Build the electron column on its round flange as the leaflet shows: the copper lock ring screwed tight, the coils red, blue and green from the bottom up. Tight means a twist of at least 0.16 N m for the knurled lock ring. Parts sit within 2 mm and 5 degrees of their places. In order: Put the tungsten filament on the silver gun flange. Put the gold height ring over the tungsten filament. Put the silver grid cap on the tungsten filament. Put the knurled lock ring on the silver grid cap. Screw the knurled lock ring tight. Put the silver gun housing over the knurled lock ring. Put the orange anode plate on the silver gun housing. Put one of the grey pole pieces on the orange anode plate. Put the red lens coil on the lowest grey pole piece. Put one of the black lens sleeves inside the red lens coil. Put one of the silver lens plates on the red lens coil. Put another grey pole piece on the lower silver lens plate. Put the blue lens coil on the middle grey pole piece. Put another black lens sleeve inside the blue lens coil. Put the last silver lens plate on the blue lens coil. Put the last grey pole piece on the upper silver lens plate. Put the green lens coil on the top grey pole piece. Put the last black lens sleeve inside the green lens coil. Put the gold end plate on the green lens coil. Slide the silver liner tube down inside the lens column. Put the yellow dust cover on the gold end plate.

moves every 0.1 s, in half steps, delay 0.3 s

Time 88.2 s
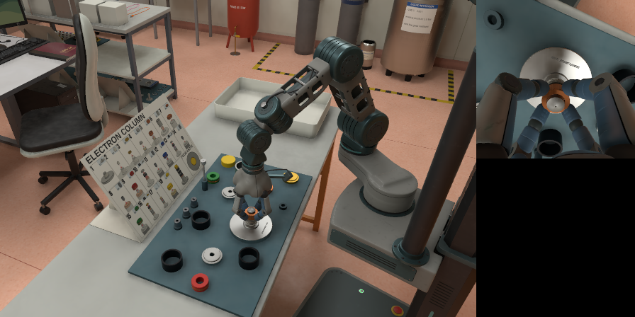C536 R511703459500600500414500448031t500475657i525500657m500525657r475500658e564597486

R500498500498614501500
R500496500500614500500
R500496500500616500500
R500498500500616500500
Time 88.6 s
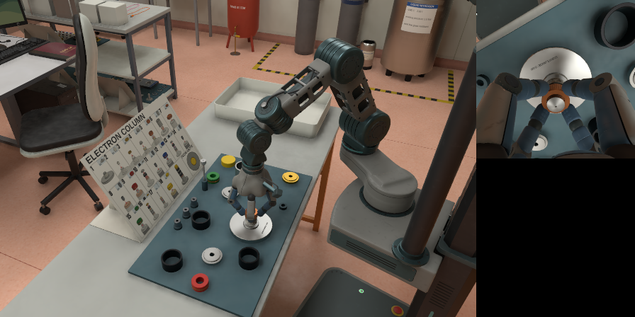C536 R511703459500600500404500528031t500475657i525500657m500525657r475500658e565598487

R500496500498614501500
R500496500498614501500
R500496500500612500500e505504502
R500496500500596500500
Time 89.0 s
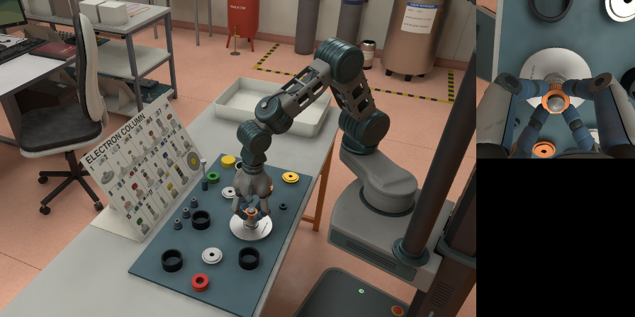C536 R511703459500600500456500590031t500475657i525500657m500525657r475500658e564598487

R500496500500580500500
R500496500500570500500
R500496500500568500500
R500496500498568501500
